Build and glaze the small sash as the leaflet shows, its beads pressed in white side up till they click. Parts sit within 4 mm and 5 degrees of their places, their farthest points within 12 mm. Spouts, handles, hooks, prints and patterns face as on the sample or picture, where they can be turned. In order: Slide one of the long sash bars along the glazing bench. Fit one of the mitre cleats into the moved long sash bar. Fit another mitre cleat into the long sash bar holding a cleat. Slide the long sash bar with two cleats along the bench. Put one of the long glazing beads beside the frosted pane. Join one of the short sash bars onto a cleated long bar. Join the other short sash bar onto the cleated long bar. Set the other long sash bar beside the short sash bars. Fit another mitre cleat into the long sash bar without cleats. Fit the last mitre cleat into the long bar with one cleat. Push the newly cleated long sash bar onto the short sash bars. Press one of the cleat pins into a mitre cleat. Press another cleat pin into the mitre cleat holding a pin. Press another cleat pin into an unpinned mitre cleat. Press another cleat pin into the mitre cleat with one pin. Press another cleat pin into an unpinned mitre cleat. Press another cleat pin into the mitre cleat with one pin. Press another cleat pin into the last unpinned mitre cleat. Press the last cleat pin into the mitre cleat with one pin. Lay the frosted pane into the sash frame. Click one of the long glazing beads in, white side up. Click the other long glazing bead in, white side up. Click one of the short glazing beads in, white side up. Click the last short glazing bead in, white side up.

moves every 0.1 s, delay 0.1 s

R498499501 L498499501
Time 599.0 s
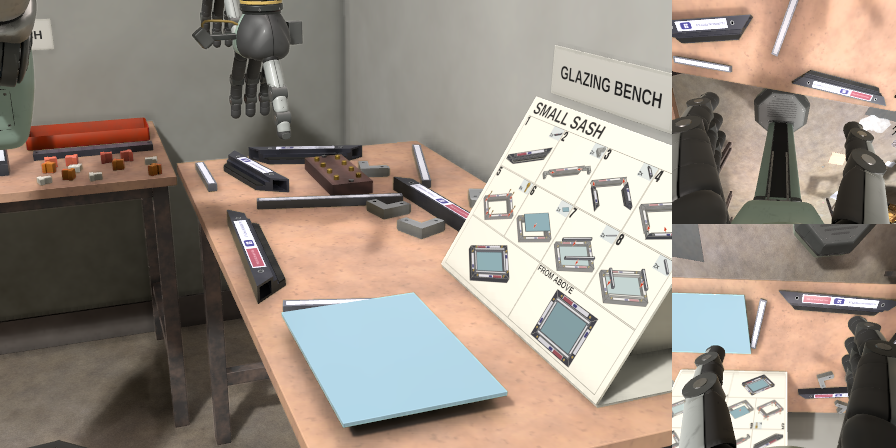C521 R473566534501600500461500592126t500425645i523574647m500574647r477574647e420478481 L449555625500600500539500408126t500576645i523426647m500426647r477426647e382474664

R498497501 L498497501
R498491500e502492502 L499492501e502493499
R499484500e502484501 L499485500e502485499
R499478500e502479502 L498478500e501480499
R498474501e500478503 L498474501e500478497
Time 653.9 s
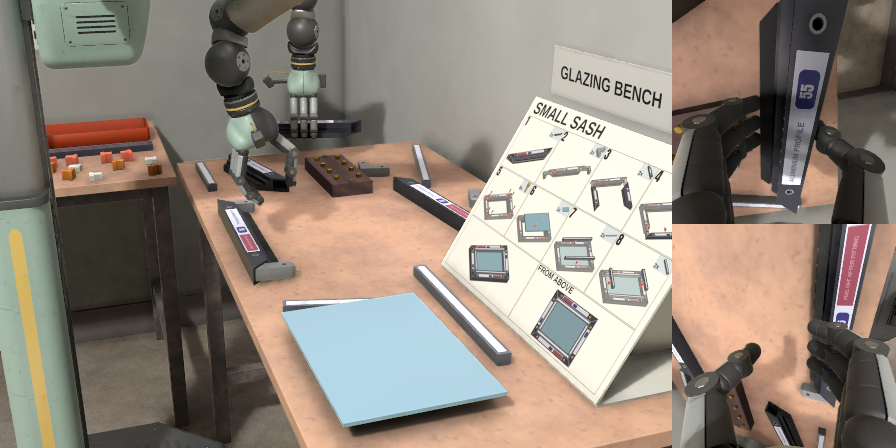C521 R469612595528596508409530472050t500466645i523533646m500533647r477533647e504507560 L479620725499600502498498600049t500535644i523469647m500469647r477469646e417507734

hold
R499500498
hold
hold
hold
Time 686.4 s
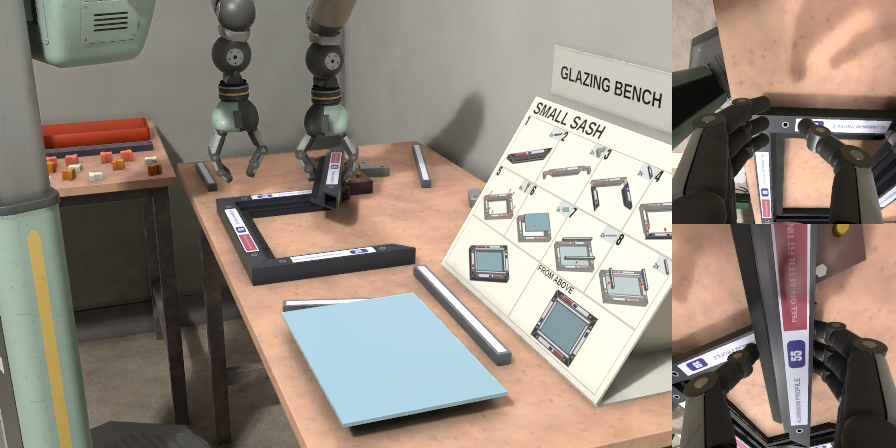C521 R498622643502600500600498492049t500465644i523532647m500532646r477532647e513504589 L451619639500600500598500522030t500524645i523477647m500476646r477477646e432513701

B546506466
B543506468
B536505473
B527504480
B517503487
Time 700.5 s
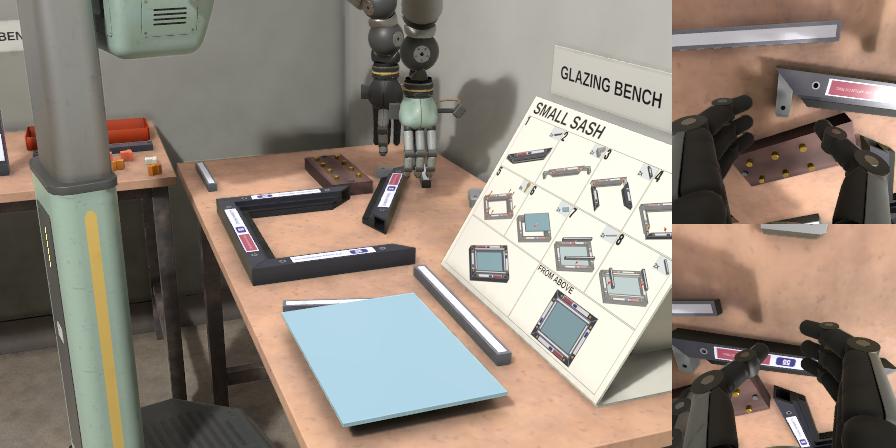C521 R542619645500600500496500400034t500474644i523525646m500526646r477525646e532511582 L525619685500600500484500401066t500543645i523459646m500459646r477459646e467505712

R514499501500539500500i500501500
R514499501500539499500r500501500
R514499501500539499500t500499500
R515499501500539500500
R515499501500539500500
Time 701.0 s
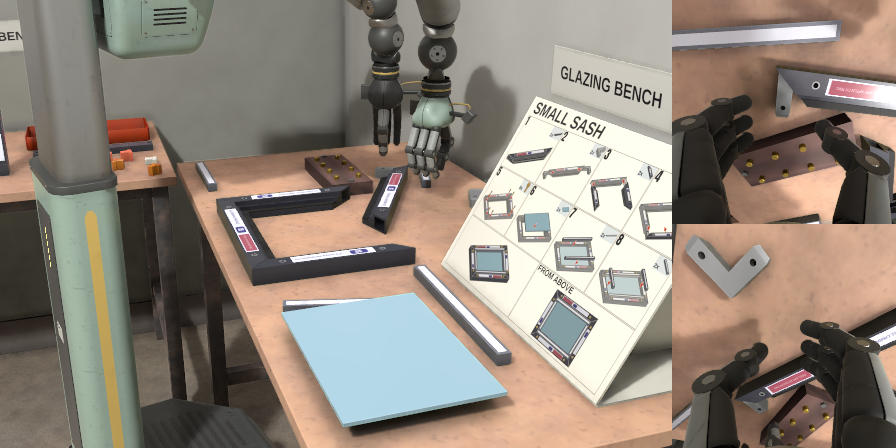C521 R550619646500600500429500430035t500473645i523526646m500526647r477526647e532516582 L525619685500600500484500401067t500543645i523459646m500458646r477459646e467505712

R514499502500539499500
R514499501500539499500
R515499501500539500500
R515499501500539500500 L498499500
R514499501500539499500e498503509
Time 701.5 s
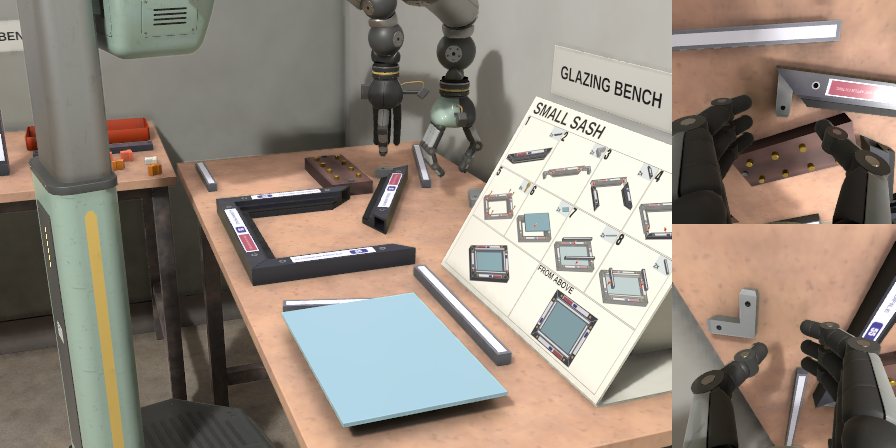C521 R559619646499600500400499497035t500473645i523526647m500526647r477526647e531521584 L525619685500600500484500401067t500543645i523459646m500458646r477459646e467505712

R514499501500539499500e498504511
R515498501500539500500
R514499501500539500500
R514499501500538499500
R514499501500539499500
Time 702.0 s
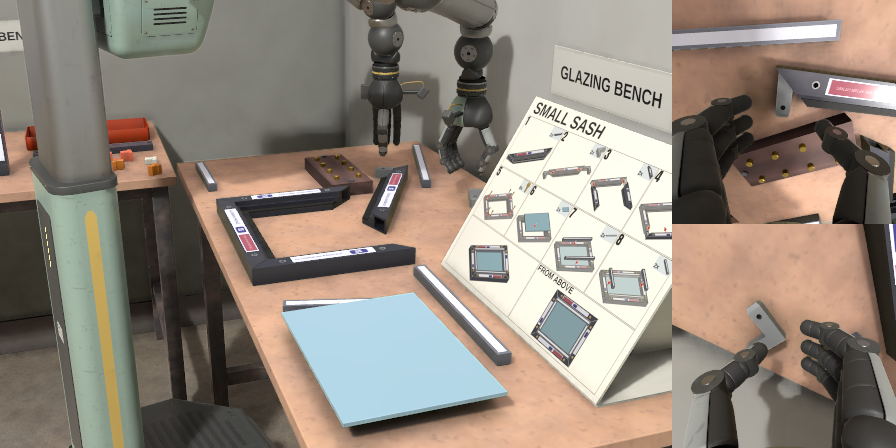C521 R568619646500600501424499565035t500473645i523526647m500526647r477526647e530524588 L525619685500600500484500401067t500543645i523459646m500458646r477459646e467505712

R514499501499539500500
R514500501499539500500
R514502501500538499500
R512506500500534499500
R509508500500527500500
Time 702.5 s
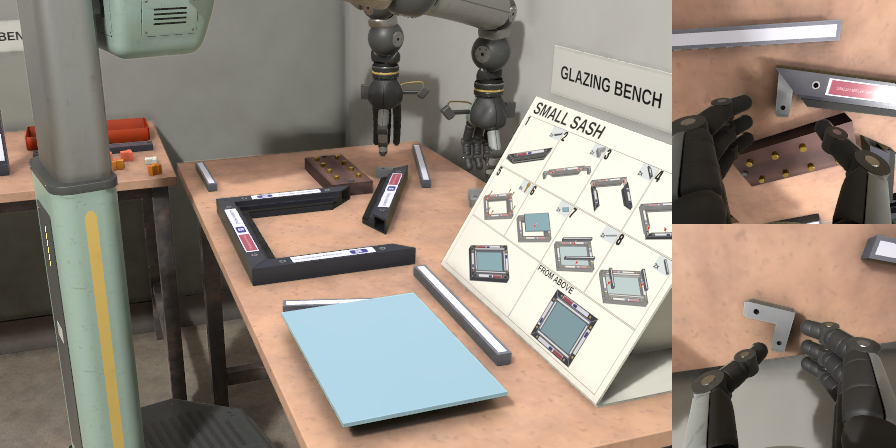C521 R577620647500600500487500599035t500473645i523526647m500526647r477526647e528527596 L525619685500600500484500401067t500543645i523459646m500458646r477459646e467505712

R505510501500518500500
R502510501500510499500
R499506500
R497501498
hold
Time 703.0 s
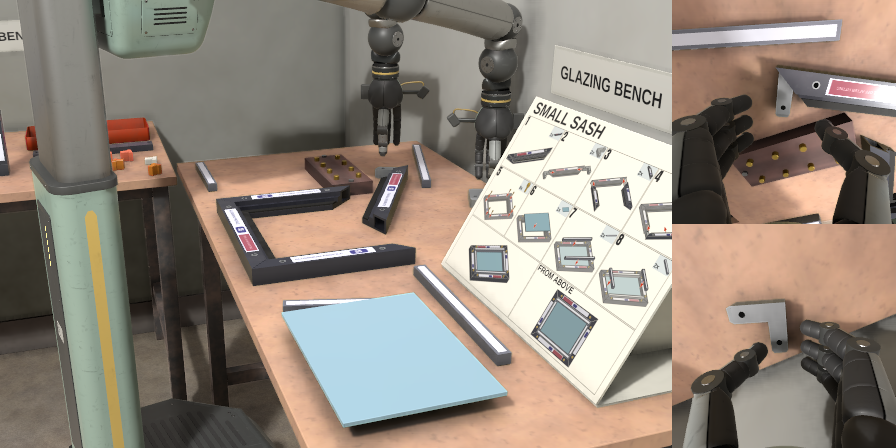C521 R580625647500600500512500599035t500473645i523526647m500526647r477526647e524530606 L525619685500600500484500401067t500543645i523459646m500458646r477459646e467505712

hold
hold
hold
R496508497499501500500e491505519
R496517495499502500500e482511533
R497515497e483510527
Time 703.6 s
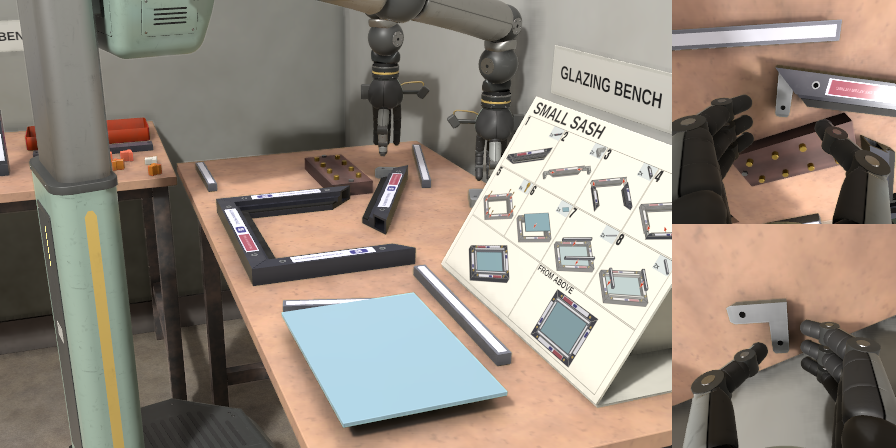C521 R580627646500600499512501599035t500473645i523526647m500526647r477526647e523531608 L525619685500600500484500401067t500543645i523459646m500458646r477459646e467505712

R496511498t500501500i500498500m500498500r500498500e492507511
R496505497t500504500i500495500m500494500r500495500e499503500
R495502497e501502498
R496499497t500504500i500495500m500494500r500495500e502500498
Rt500504500i500495500m500494500r500495500e501501499
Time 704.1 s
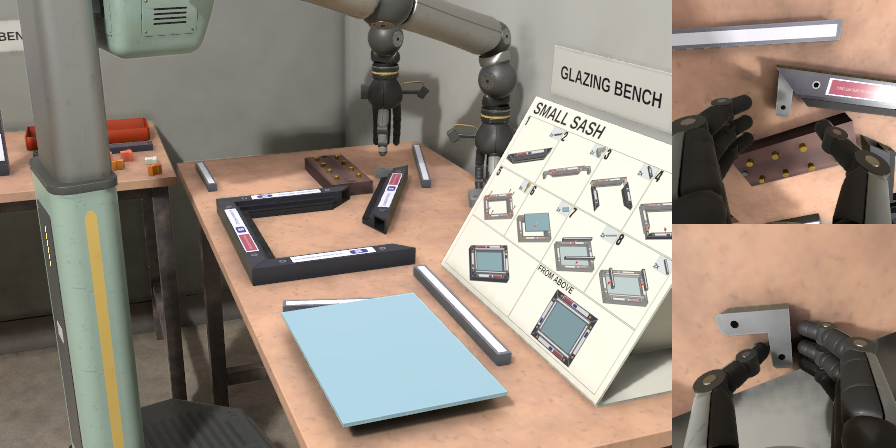C521 R580633646500600499513501599029t500475645i523522647m500522647r477522647e519534614 L525619685500600500484500401067t500543645i523459646m500458646r477459646e467505712

R496499498t500504500i500495500m500494500r500495500e500501501
R496500498t500504500i500495500m500494500r500495500e498502502
Rt500504500i500495500m500494500r500495500e498502504
Rt500499500i500495500m500500499r500495500e499502504
Ri500499500m500500499r500495500e499502503
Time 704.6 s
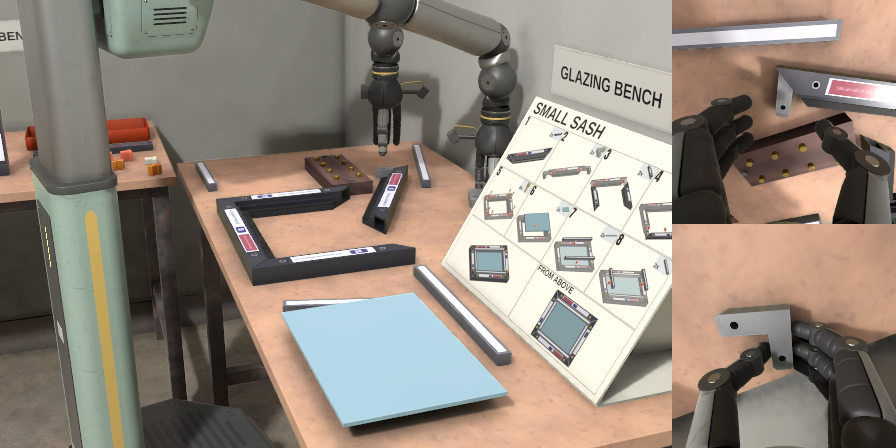C521 R580634646500600499513501599019t500479645i523516647m500515647r477515647e519533613 L525619685500600500484500401067t500543645i523459646m500458646r477459646e467505712

Ri500501500r500495500e498502502
Rt500504499i500498499m500498499r500499499e499501503
Rt500513496i500493498m500494498r500496498e499501503
Rt500520492i500489496m500490497r500493497e499502503
Rt500521491i500488496m500489496r500490496e499502503
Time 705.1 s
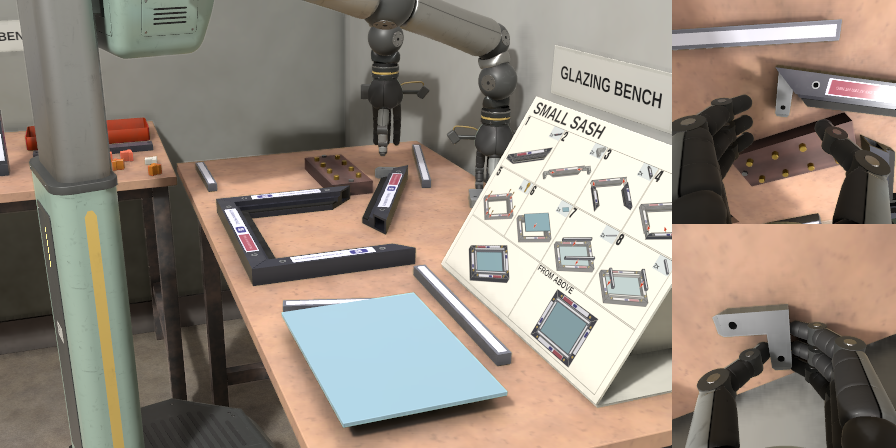C521 R580634646500600499513501599018t500479645i523514647m500514646r477512646e519533613 L525619685500600500484500401067t500543645i523459646m500458646r477459646e467505712

Re500501503
Re500501503
Rm500489496e498502503
Re498502503
R496497498 L499499499500499500500
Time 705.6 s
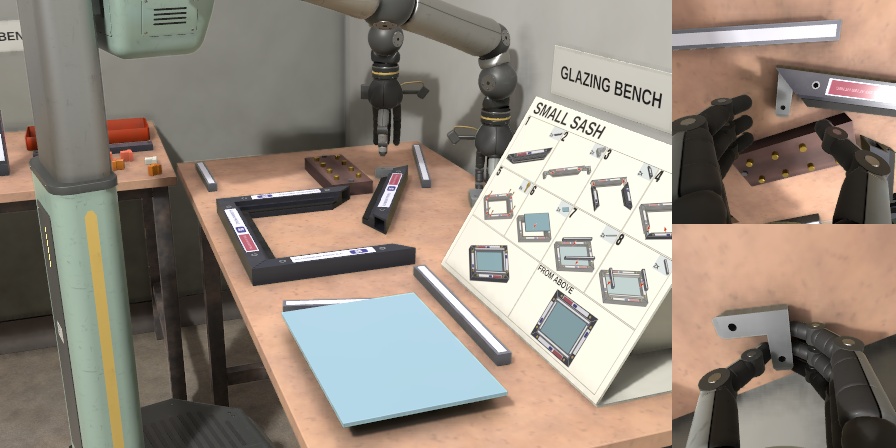C521 R580634646500600499513501599016t500480644i523513646m500514646r477512646e519534613 L525619685500600500484500401067t500543645i523459646m500458646r477459646e467505712

R496496498 L498499493500493500500
R496493498e503497499 L498499485500485500500
R496484498e510489489 L497500476500475500500
R494476497499499500500e515482479 L497499468499466499500
R490470492500493500500 L497499465499463499500
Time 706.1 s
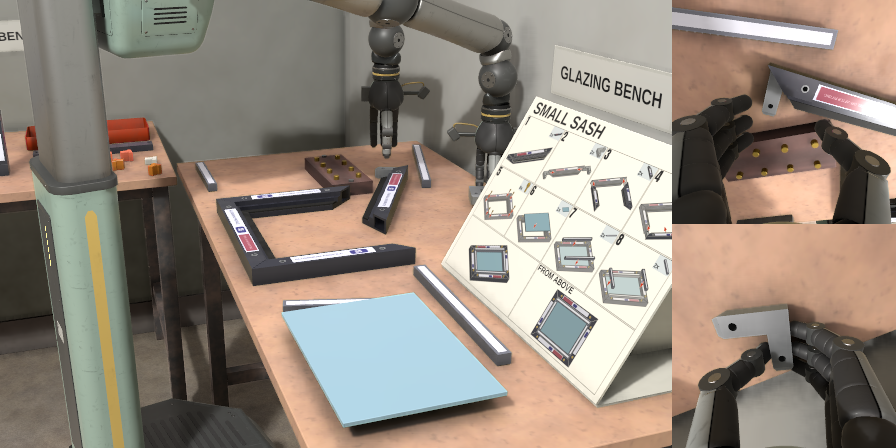C521 R580631646500600499513501599016t500480644i523513647m500514646r477512646e522531610 L525619679500600500507500400067t500543645i523459646m500458646r477459646e468507709

R485468489500486500500 L497499465500464500500
R477476483500477501500 L497500465500464500500
R470490479500469501500 L497500466500464499500
R467497476500465501500 L498499468500464499500
R466499475500462501500 L497500466499464499500
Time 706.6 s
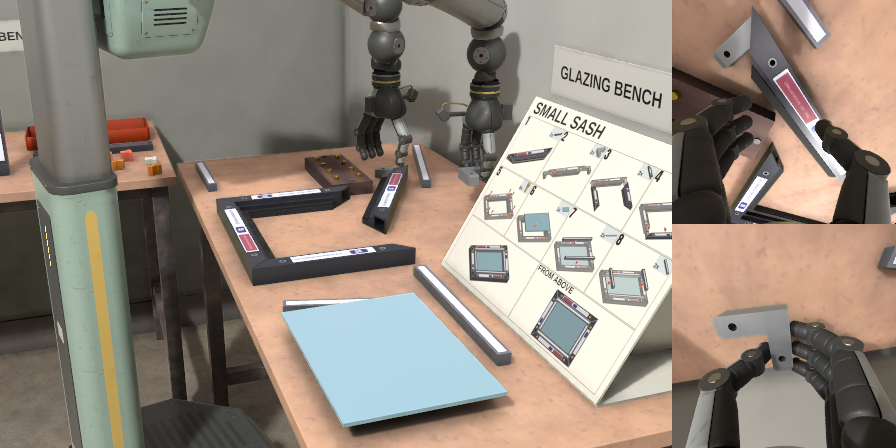C521 R572619639501600499480501598016t500480644i523513647m500514646r477512646e531521584 L524619660501600500569499428067t500543645i523459646m500458646r477459646e471515702

R465500474500461501500e501491464 L497503469499467499500
R464500473500461501500e500490467 L497507473500471500500
R465499474500461501500e498491469 L497510481500480500500
R465500473500460501500e497493471 L498511490500489500500
R465500473500460500500e496494472 L499508497500495499500
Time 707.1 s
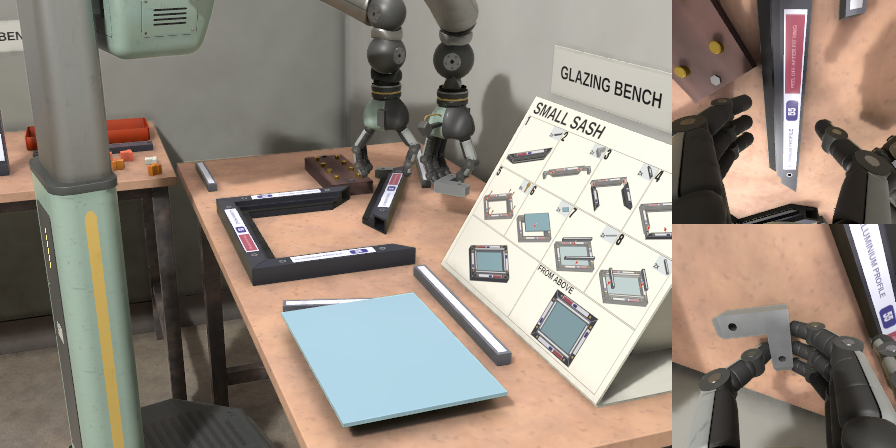C521 R554620625501600500420501560016t500480644i523513647m500514646r477512646e532516563 L523622645501600500597499475067t500543645i523459646m500458646r477459646e472522691

R466500474500461500500e494500471
R466499474500461501500
R466499474500462501500
R466499473500461500500
R466500474499460500500
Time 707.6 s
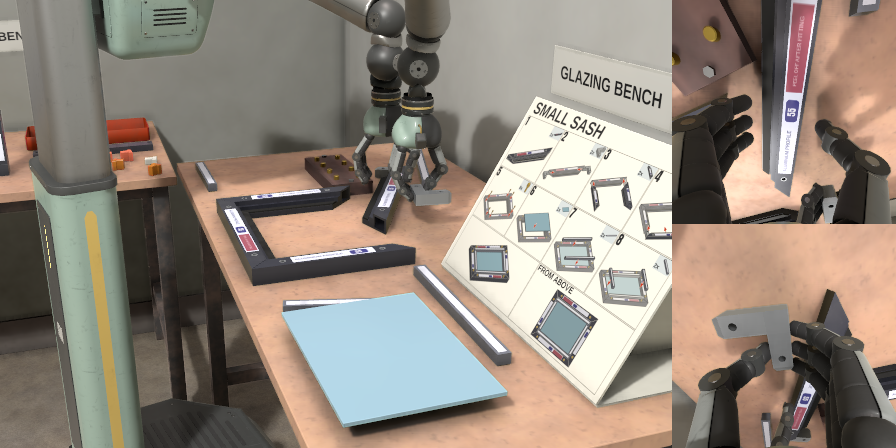C521 R535620610501600500401501489016t500480644i523513647m500514646r477512646e528514546 L523624644502600500598498480067t500543645i523459646m500458646r477459646e472524690

R466500474499461500500
R466500474499461501500e491496477
R466500474500461501500
R467499475500462500500
R471499477500466500500
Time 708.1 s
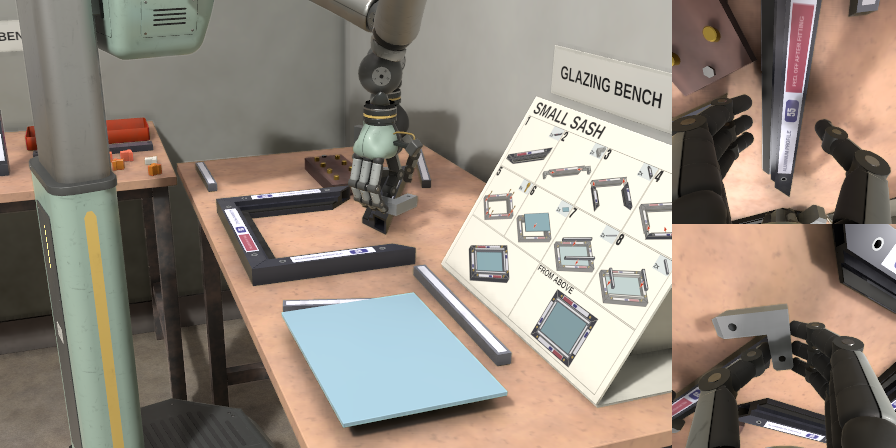C521 R515621594500600500441500419016t500480644i523513647m500514646r477512646e521513530 L523624644502600500598498479067t500543645i523459646m500458646r477459646e472524690

R475500481499472501500
R482500487499480500500
R489499492500487500500
R493499496500493500500
hold
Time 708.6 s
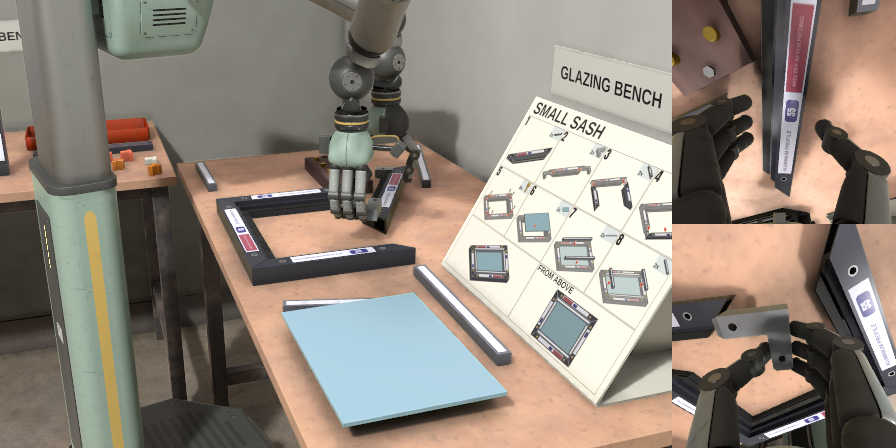C521 R505621586500600500477500403016t500480644i523513647m500514646r477512646e517514524 L523624644502600500598498479067t500543645i523459646m500458646r477459646e472524690

hold
hold
hold
R501504499499501499500t500521491i500487495m500487495r500488495 L497507501
R502510498499503499500t500523490i500486494m500486494 L495514501499499499500
R502513498499503499500 L496519500
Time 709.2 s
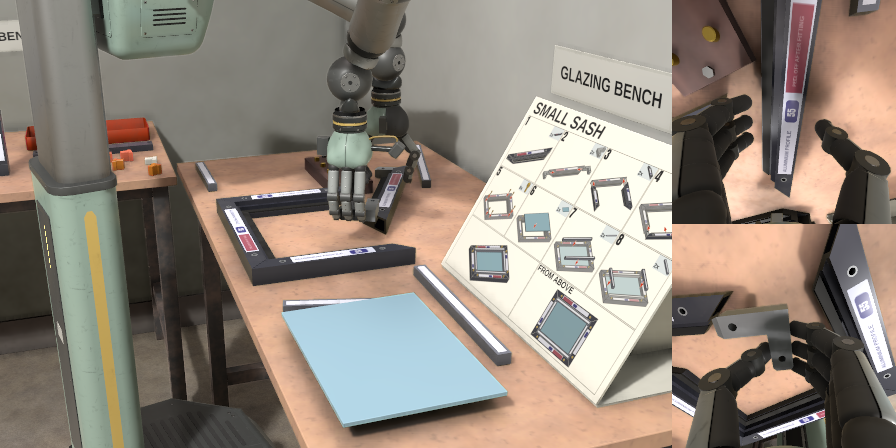C521 R505622586500600499478499402016t500480644i523513647m500514646r477512646e517514524 L523625644502600500598498479067t500543645i523459646m500458646r477459646e472525690

R502512498499502499500t500524489r500488495e500509502 L498521501t500498500i500502500m500502500r500502500
R501511499 L499517500t500497500
R499510500 L498510500t500499500
R498509501 L498505500t500496500i500504500m500504500r500504500
R499509501 Lt500495500i500505500m500505500r500505500
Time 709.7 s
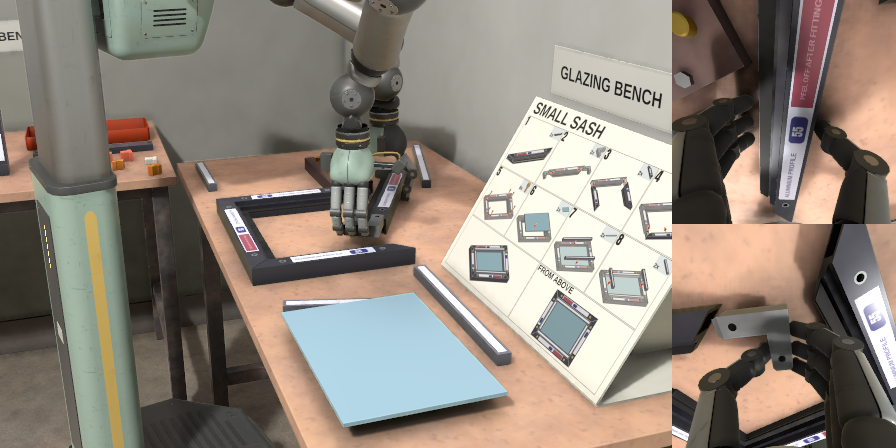C521 R507629585501600498475498403016t500481644i523513646m500514646r477512646e517518525 L523635644502600499598498480064t500542645i523460646m500460646r477460646e471531689

R499508501 L499501500i500505500m500505500r500505500
R499506501 Lt500495500i500505500m500505500r500505500
R499503501 L499501500t500495500i500505500r500505500
R499500500 Lt500495500i500505500m500505500r500505500
Lt500501500i500505500m500505500r500505500
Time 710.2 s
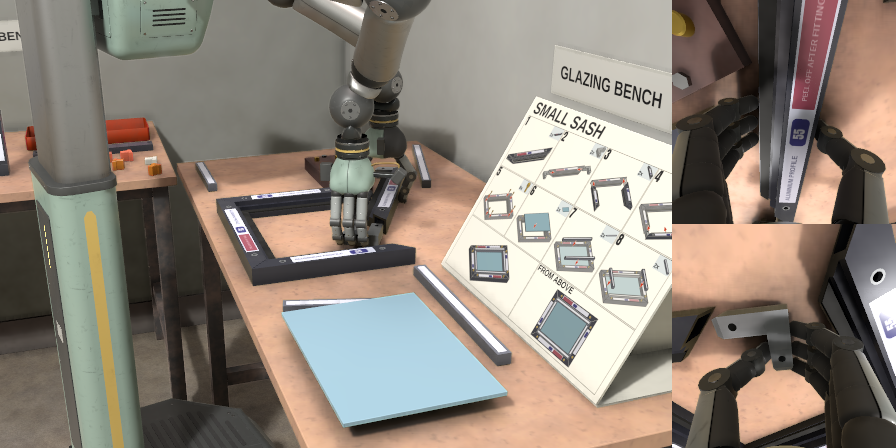C521 R507634585501600498475498403016t500481644i523513646m500514646r477512646e518520527 L522635644502600499598498480055t500537645i523466646m500464646r477465646e471531688

Lt500501500i500500501r500500501
Lt500499499m500500501
Lt500487497i500504499m500503499r500504499
Lt500477494i500510498m500509498r500510498
L499500500t500471492i500515497m500514497r500515497
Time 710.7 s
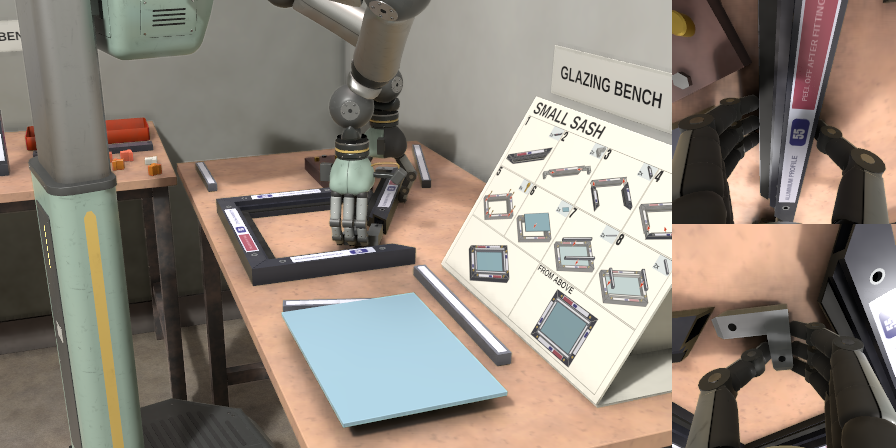C521 R507634585501600498475498403016t500481644i523513646m500514646r477512646e518520527 L522635644502600499598498480052t500536645i523466647m500466647r477466647e471531688

Lt500474492i500515497r500515497
L499499499t500474492i500516497m500516497r500516497
hold
hold
hold
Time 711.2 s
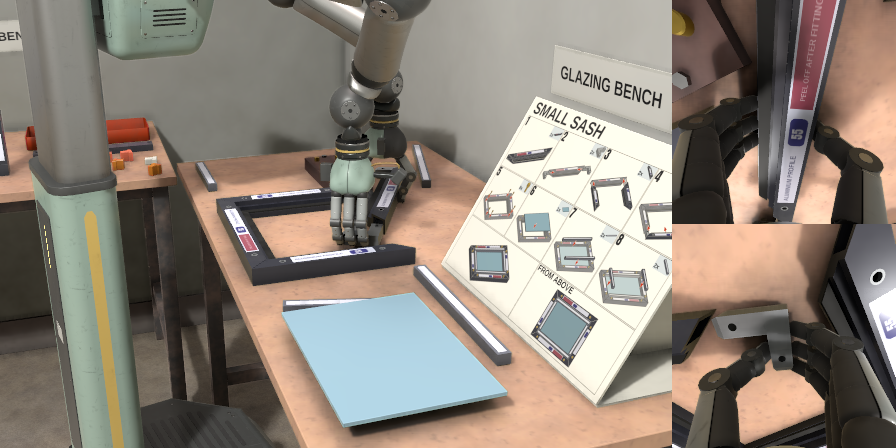C521 R507634585501600498475498403016t500481644i523513646m500514646r477512646e518520527 L522635644502600499598498480049t500533644i523467646m500467646r477466646e471531688

R499499506
R500500512501501500500
R502500517
R503499519
R504499523
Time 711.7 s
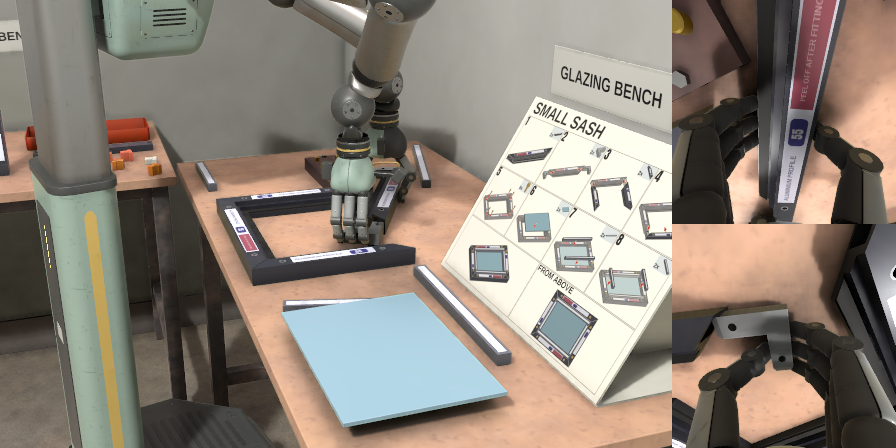C521 R507634589501600499474499403016t500481644i523513646m500514646r477512646e520521530 L523635643502600499598498480049t500533644i523467646m500467646r477467646e471531688

R504499525
R503499525
R503499524
R502499519
R501499513
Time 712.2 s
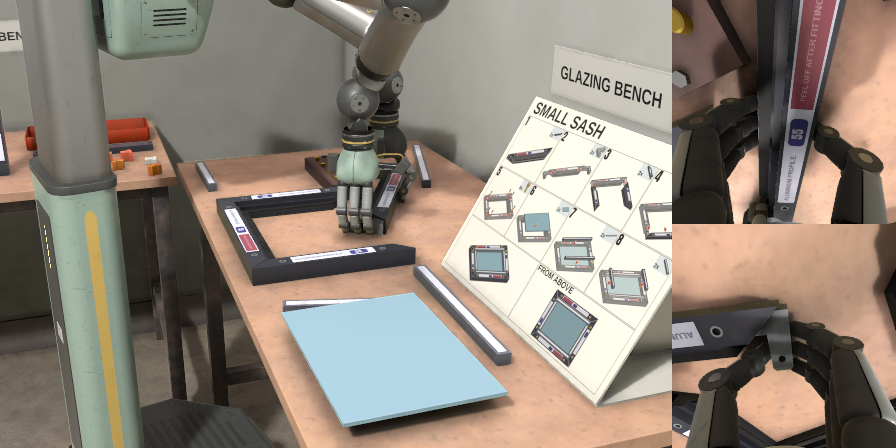C521 R510634602501600499474499403015t500481644i523513646m500514646r477512646e526523544 L523635643502600499598498480049t500533644i523467646m500467646r477467646e471531688

R500499506
Rt500523491i500485494m500485494r500487495
hold
hold
R499499501t500511496i500492497m500492497r500493497
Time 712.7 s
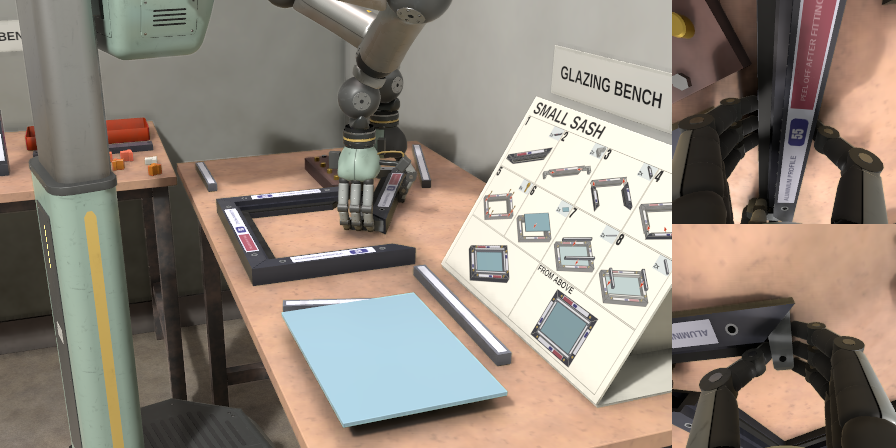C521 R510634605501600498474498403015t500481644i523514647m500514646r477512646e527523547 L523635644502600499598498481049t500533644i523467646m500467646r477467646e471531688

R498499499t500500499i500499500m500499500r500499500
R498499498t500499500i500501500m500501500r500501500
hold
Rt500500499i500501500m500501500r500501500
Rr500501499
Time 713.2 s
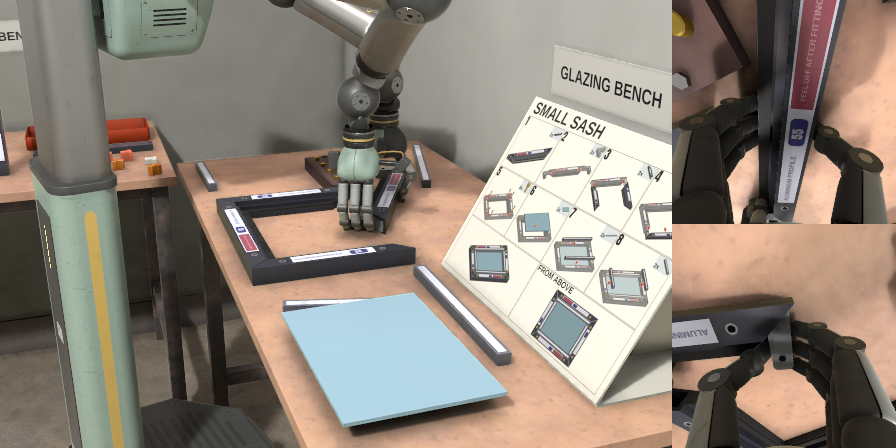C521 R510634604501600499474499403019t500479645i523515647m500516647r477514647e527523546 L523635644502600499598498480049t500533644i523467646m500467646r477467646e471531688

Rt500497499i500503499m500503499r500503499
R499497500i500503499m500503499
R499492500r500502500
R499486501i500501500m500501500
R498481500t500499501i500502501m500501501r500502501e501488499
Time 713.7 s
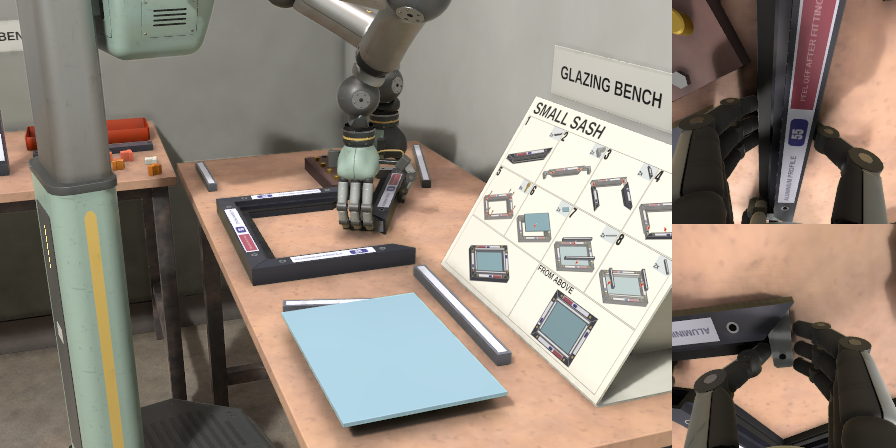C521 R510632604501600499474499403024t500477644i523518646m500519646r477516646e527523545 L523635643502600499598498480049t500533644i523467646m500467646r477467646e471531688

R498480501499501500500t500497501i500505501m500504501r500507501
R491486508500505500500t500494500i500508500m500508500r500510500 L498498501
R483492517500509500500t500491501i500511500m500510500r500512500 L499494501
R473493528500516500500t500490500i500510500m500510500r500511500 L499486501
R466491537500521500500t500493500i500507500m500507500 L499477501
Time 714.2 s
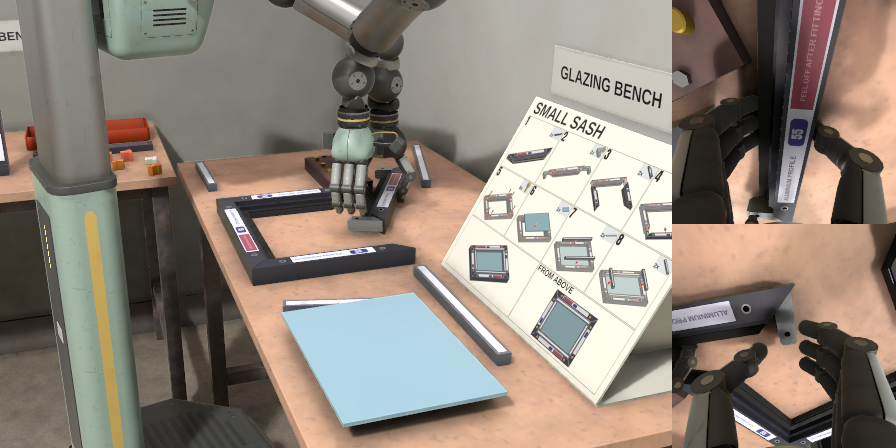C521 R507625608501600499467499406037t500471645i523526647m500526646r477525647e529519549 L522635643502600499598498480049t500533644i523467646m500467646r477467646e471531688

R462491540501523500500t500497500e508504557 L498470501
R462491540501523500500e505496563 L498464501
R467492534500520500500e502494556 L498470500
R473493527500517501500e498493545 L498480499
R481495518501512501500e497492530 L498490500
